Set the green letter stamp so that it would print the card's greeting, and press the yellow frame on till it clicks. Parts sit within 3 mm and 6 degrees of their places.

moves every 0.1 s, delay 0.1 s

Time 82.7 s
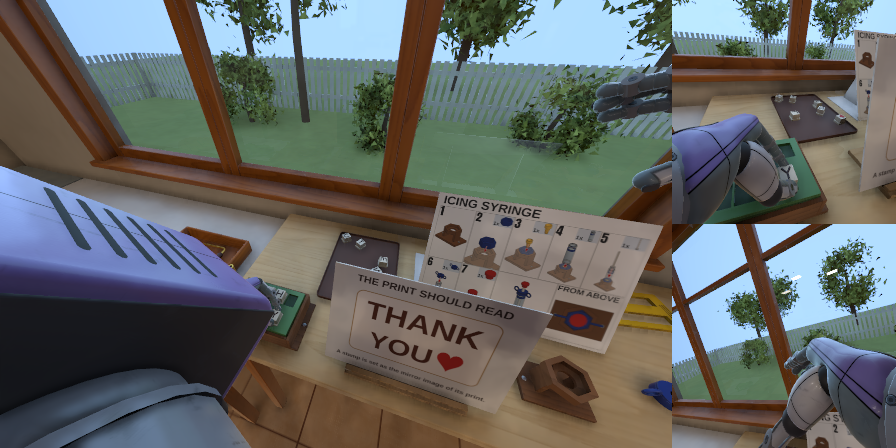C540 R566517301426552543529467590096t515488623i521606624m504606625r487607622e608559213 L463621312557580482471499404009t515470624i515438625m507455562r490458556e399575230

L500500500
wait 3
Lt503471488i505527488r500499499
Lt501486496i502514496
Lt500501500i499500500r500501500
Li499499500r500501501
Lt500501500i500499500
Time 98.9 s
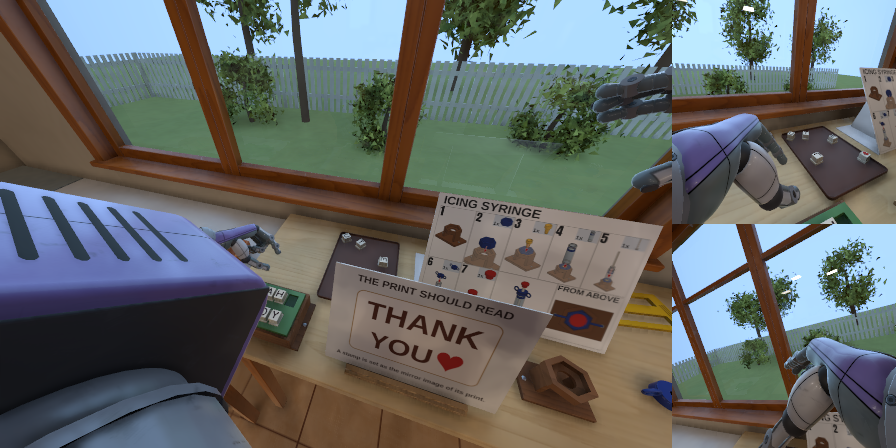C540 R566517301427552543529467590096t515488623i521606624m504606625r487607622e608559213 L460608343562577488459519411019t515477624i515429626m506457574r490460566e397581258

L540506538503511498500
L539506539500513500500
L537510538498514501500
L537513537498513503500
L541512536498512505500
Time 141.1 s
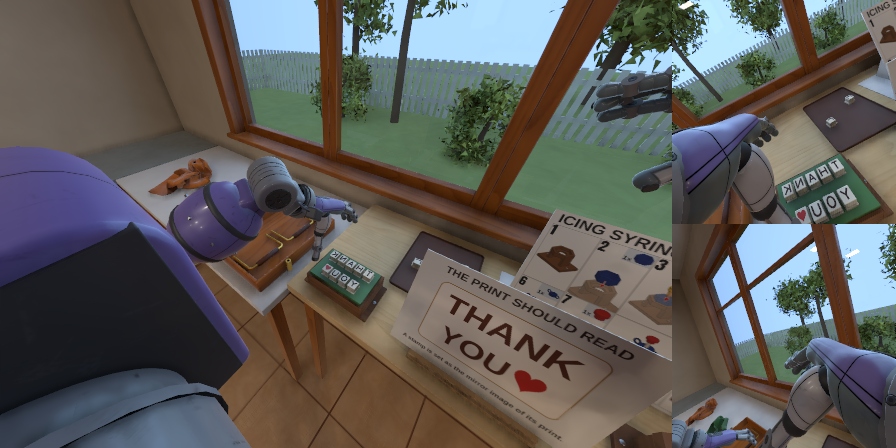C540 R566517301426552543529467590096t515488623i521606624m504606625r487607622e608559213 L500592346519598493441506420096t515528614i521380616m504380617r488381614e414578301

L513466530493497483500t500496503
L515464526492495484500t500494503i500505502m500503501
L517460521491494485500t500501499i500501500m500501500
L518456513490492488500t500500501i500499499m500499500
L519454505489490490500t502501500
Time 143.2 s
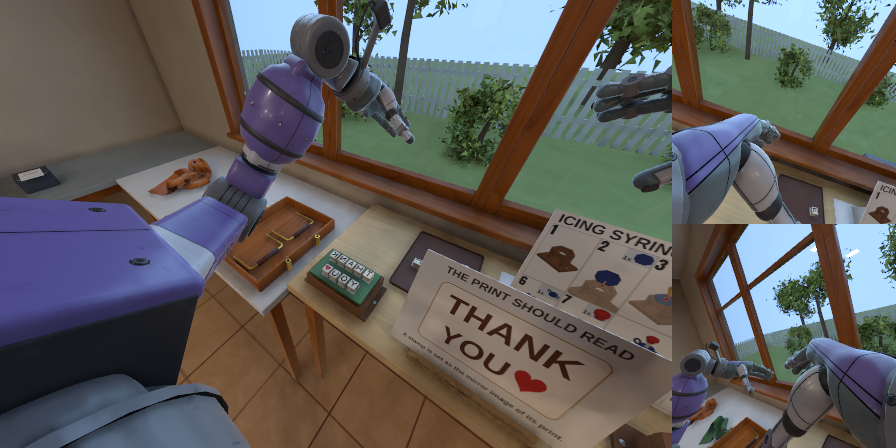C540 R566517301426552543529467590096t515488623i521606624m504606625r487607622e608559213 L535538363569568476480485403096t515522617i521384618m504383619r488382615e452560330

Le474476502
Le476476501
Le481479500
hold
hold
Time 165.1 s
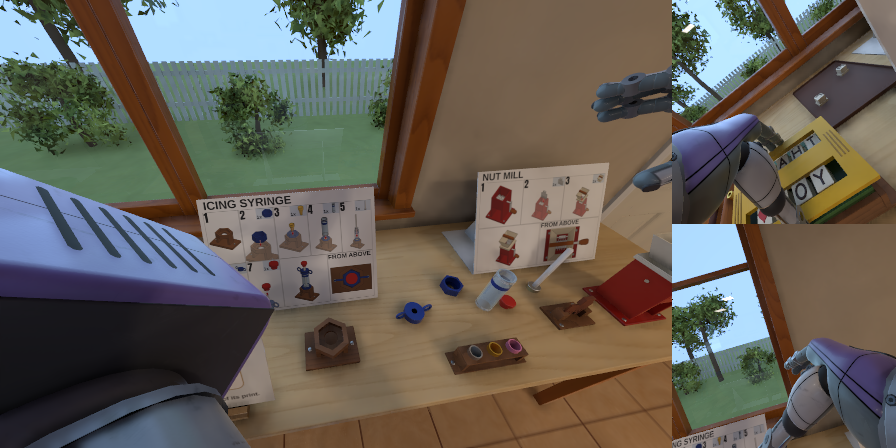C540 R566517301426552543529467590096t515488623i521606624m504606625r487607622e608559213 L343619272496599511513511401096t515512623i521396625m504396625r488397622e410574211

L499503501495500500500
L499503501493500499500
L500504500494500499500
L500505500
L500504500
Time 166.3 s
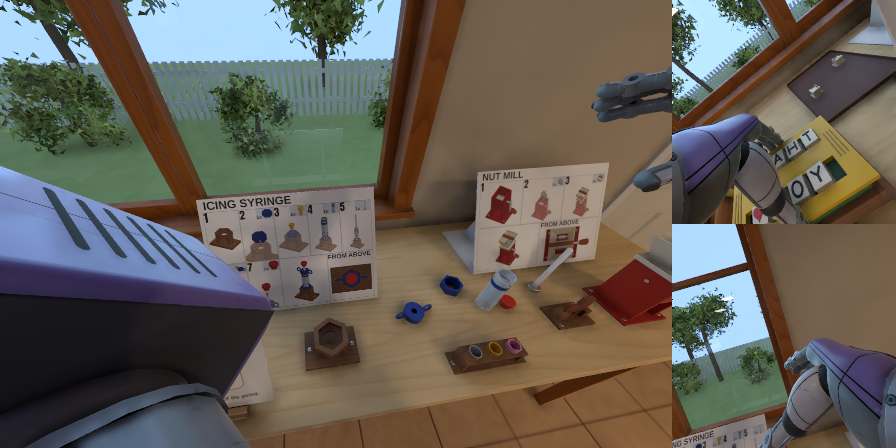C540 R566517301426552543529467590096t515488623i521606624m504606625r487607622e608559213 L342622272497600502513503401096t515513623i521396625m504397625r488397622e408573213

L500512500
L500513499
L500513499t501469505m500510501r500502500
L500513499t500478505i500508502m500507501r500501500
L501514500t500484504i500505501m500505501r500501500
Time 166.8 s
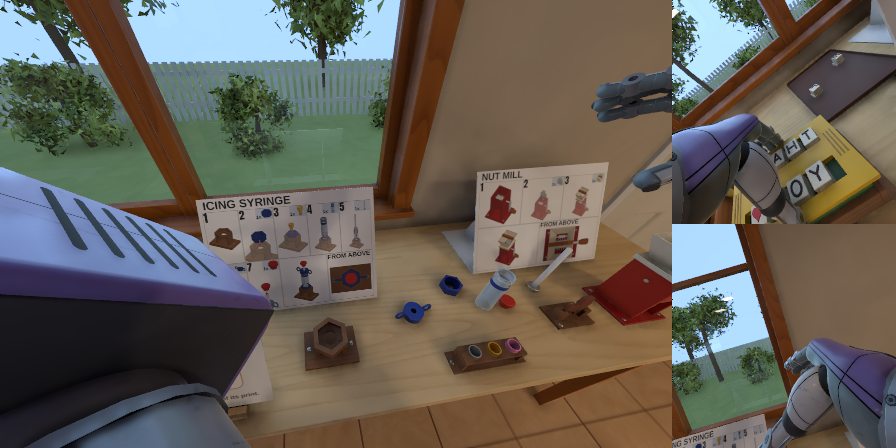C540 R566517301426552543529467590096t515488623i521606624m504606625r487607622e607559214 L342622272496600503513503401096t515514622i521396625m504397625r487397622e408573213

Lt500476505i500509502m500508501r500502500
L500513499t501466505i500514503m500511501r500504501
L500512499i500515504
Lt501466505r500505501
Lt501466505r500504501
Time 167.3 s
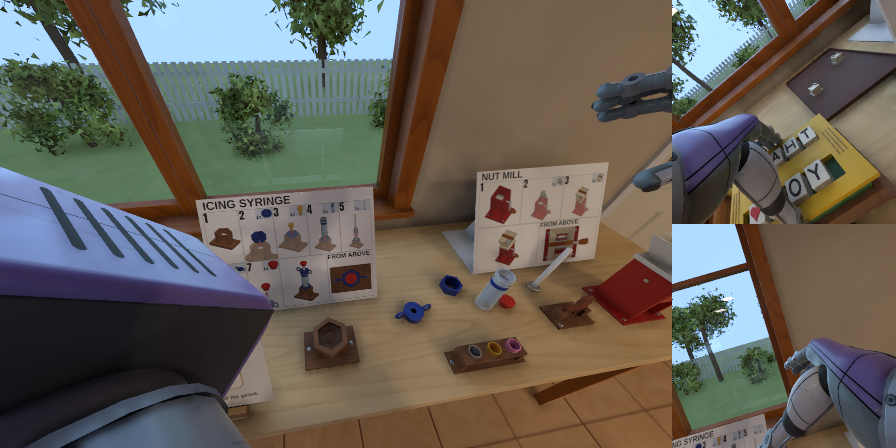C540 R566517301426552543529467590096t515488623i521606624m504606625r487607622e607559214 L342623272496600502513503401096t515514622i521395624m504397625r487396622e408574213

hold
L499501500
L500500500
L500501500t500482504i500509502m500506500r500503500
Lt499499500i500501500m500501500r500501500
Lt500502499i500499499m500499500r500499500
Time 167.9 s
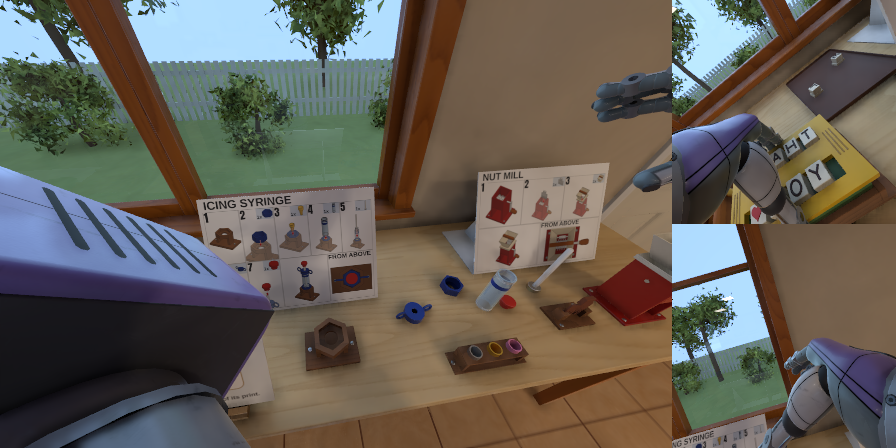C540 R566517301426552543529467590096t515488623i521606624m504606625r487607622e608559213 L342623272497600502513502401096t515513623i521395624m503396625r487396622e408573213

Lt500502499i500498499m500499500r500498500
Lt500502499i500498499m500498500r500498500
Lt500503499i500497499m500498500r500497500
Lt500505497i500494496m500491496r500492496
Lt500503498i500495497
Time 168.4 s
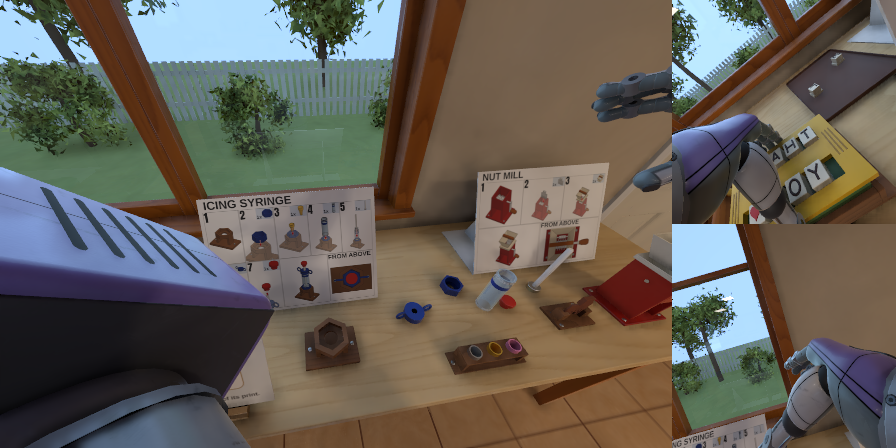C540 R566517301426552543529467590096t515488623i521606624m504606625r487607622e608559213 L342623272497600502513503401096t515517621i521392623m503394625r487393621e409573213

Lm501495497
hold
L500498500
L500495500t500499500
L500489500
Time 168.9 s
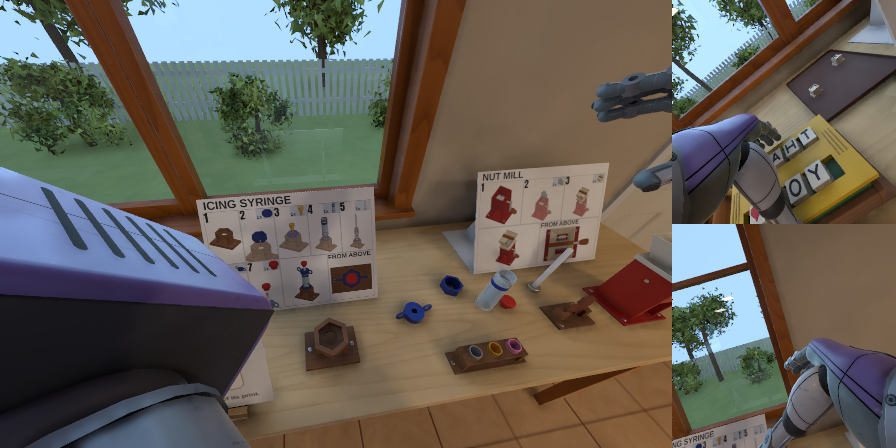C540 R566517301426552543529467590096t515488623i521606624m504606625r487607622e608559213 L342622272497600502513503401096t515520619i521387620m504386621r487386618e409573213

L500482500
L500477501500501502500
L500477502501504505500
L500483503502507509500
L500492503503509512500
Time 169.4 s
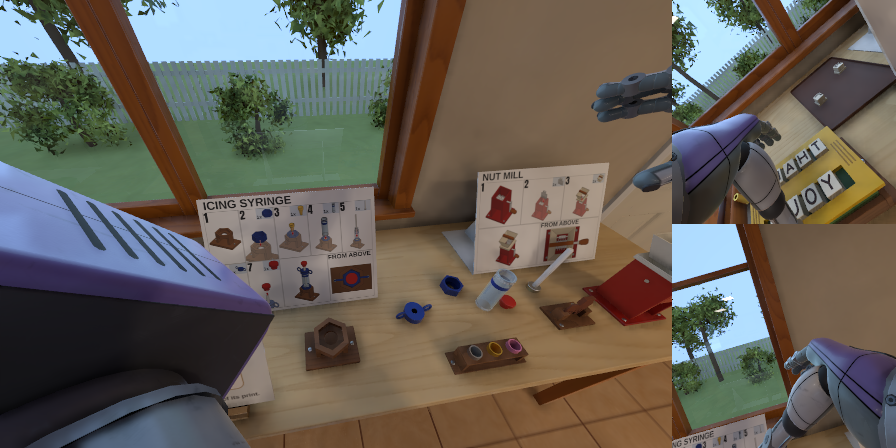C540 R566517301426552543529467590096t515488623i521606624m504606625r487607622e608559213 L342613273492600503509504401096t515519619i521387620m504386621r487386618e408570210

L500500502504511513500
L501504502505512514500
L501506499507512513500
L502504495509512511500
L502500489511513507500
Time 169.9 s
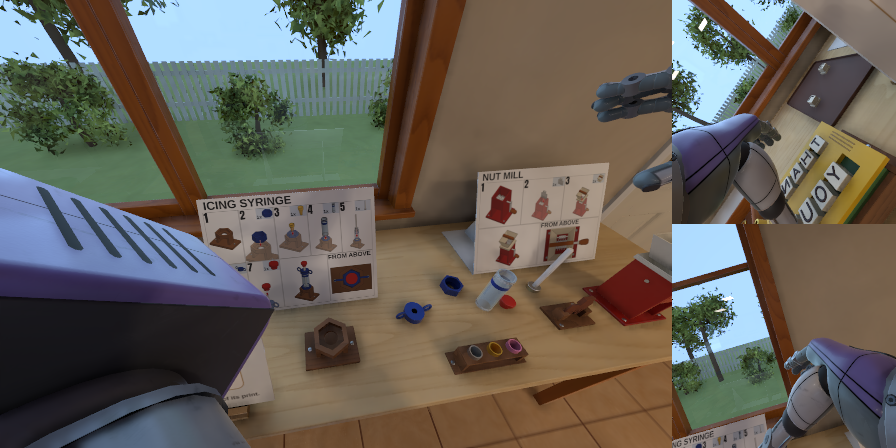C540 R566517301426552543529467590096t515488623i521606624m504606625r487607622e608559213 L342613274472594516488513402096t515519619i521387620m504386621r487386617e413574209

L502495482512513503500
L501489474514512500500
L500484465515511497500
L499482460517508496500
L496481457518505496500
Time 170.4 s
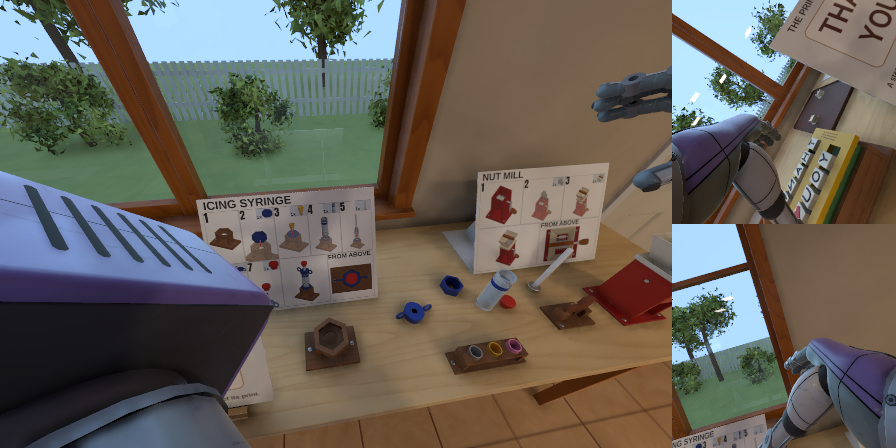C540 R566517301426552543529467590096t515488623i521606624m504606625r487607622e608559213 L343608262475586544468535412096t515519619i521387620m504386621r487386617e415576208

L495481455518501497500
L496480457518497497500
L501478463516494496500
L509476475512492495500
L513476485508492495500e524511488
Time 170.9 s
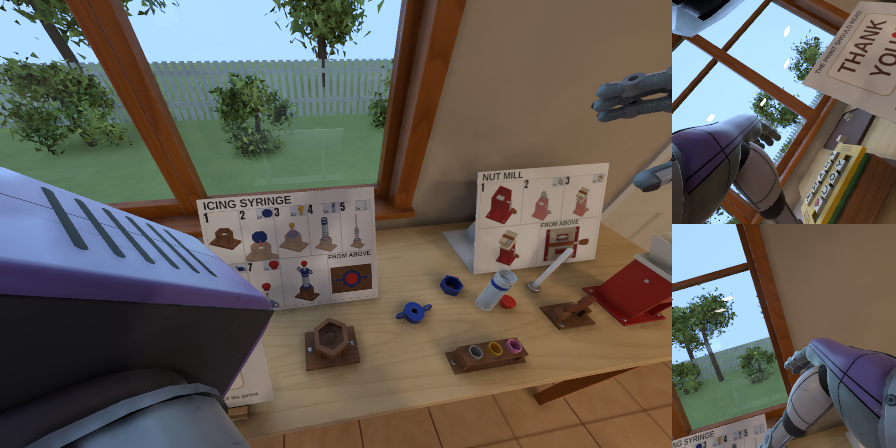C540 R566517301426552543529467590096t515488623i521606624m504606625r487607622e608559213 L342597243478570568472563427096t515519619i521387620m504386621r487386617e412571208

L514481494505493495500e523516493
L510488499502495497500e517515498
L505495501
hold
hold
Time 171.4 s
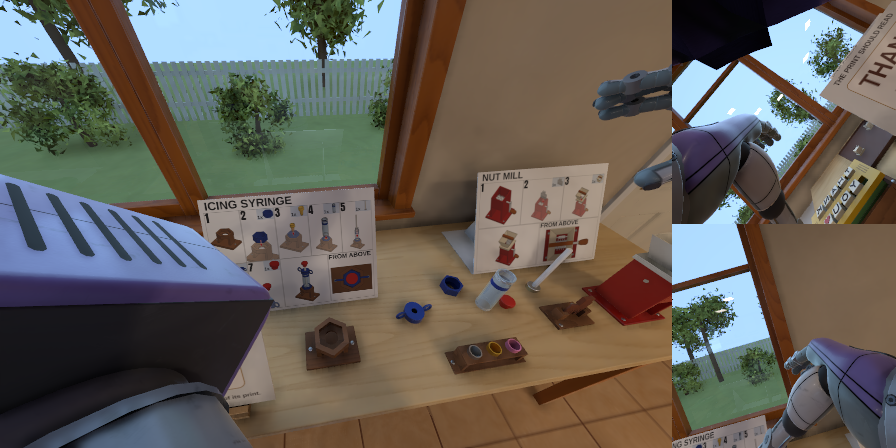C540 R566517302427552543529467590096t515488623i521606624m504606625r487607622e608559213 L347590241475567570482568429096t515519619i521387620m504386621r487386617e421578205

hold
hold
hold
hold
hold
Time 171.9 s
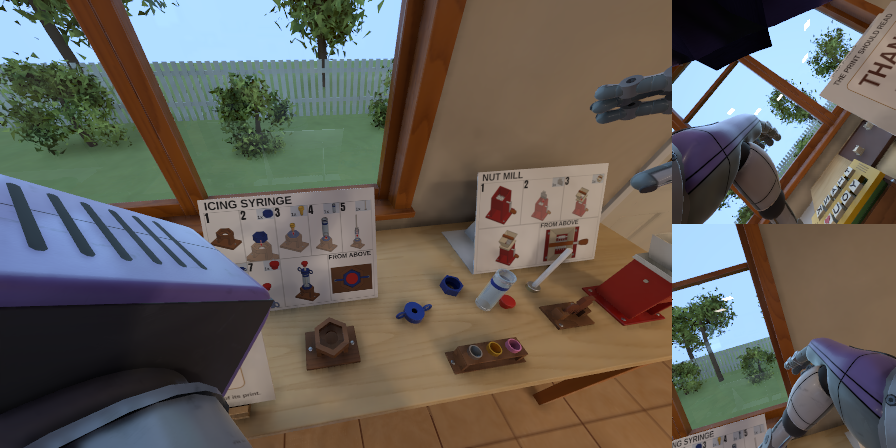C540 R566517302426552543529467590096t515488623i521606624m504606625r487607622e608559213 L347590241475567570482568429096t515519619i521387620m504386621r487386617e421577205

hold
hold
hold
hold
hold
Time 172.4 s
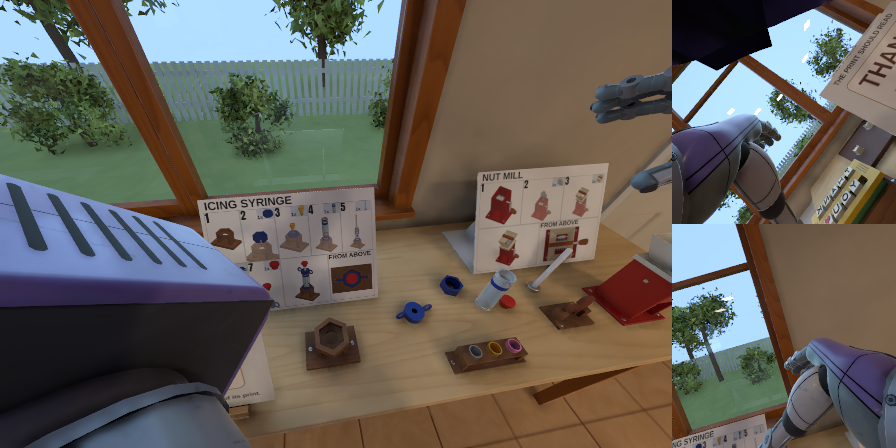C540 R566517302426552543529467590096t515488623i521606624m504606625r487607622e608559213 L347590241475567570482568429096t515519619i521387620m504386621r487386617e421577205

done
